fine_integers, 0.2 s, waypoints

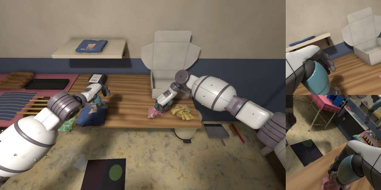R 712 -126 857, 10 4 -99, -40 92 0, 0, tips 21 50 154, 30 63 155, 6 61 155. L 661 202 1004, 35 -26 -90, -93 -1 -36, 50, tips 21 -23 153, 30 -93 155, 6 -93 155. Base. Head 0 43. Camera 165 0 1503, 73 0 -68, 0 -100 0
71197,-12612,85737,-6222,29706,337,0,2127,5040,15371,3023,6256,15492,606,6123,15486,66090,20155,100421,-20762,21610,-6804,4997,2073,-2297,15338,3011,-9324,15454,570,-9343,15457,0,0,0,-8,7521

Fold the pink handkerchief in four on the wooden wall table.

71129,-11724,89247,-4318,29799,1109,0,2249,6667,14801,2924,5211,15121,651,5562,15208,66166,20118,100519,-20748,21596,-6813,4980,2085,-2271,15340,3008,-9328,15451,574,-9286,15454,6,-20,0,-31,7521
